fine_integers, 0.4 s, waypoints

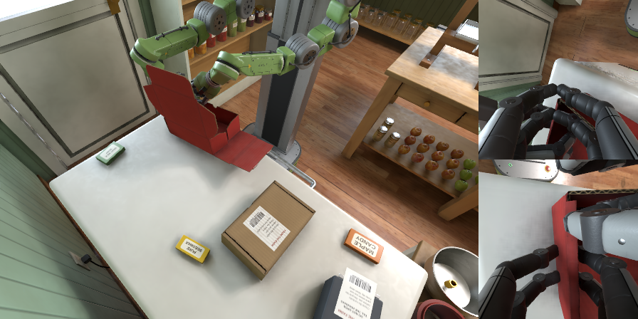R 558 -115 920, -8 40 -91, 6 92 40, 2, tips 18 -4 142, 18 14 144, -18 15 142, -18 -4 140. L 484 -110 973, 3 -63 -78, -19 76 -62, 0, tips 18 4 147, 18 -8 147, -18 -10 148, -18 1 142. Base. Camera 1011 468 1623, -49 -32 -81, -61 79 5
55818,-11513,92049,-673,-29830,-6237,216,1838,-431,14211,1842,1385,14393,-1842,1515,14244,-1842,-359,14020,48395,-11013,97346,2877,-29154,10302,0,1814,424,14676,1842,-816,14678,-1842,-953,14780,-1842,93,14201,0,0,0

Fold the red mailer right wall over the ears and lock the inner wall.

55281,-11215,90533,-752,-29523,-6148,0,1846,1891,12630,1842,-2446,11691,-1842,-2340,11850,-1842,3027,11621,48365,-10440,95493,2953,-29080,10183,0,1814,124,14476,1842,-312,14478,-1842,-102,14447,-1842,506,14422,17,7,1
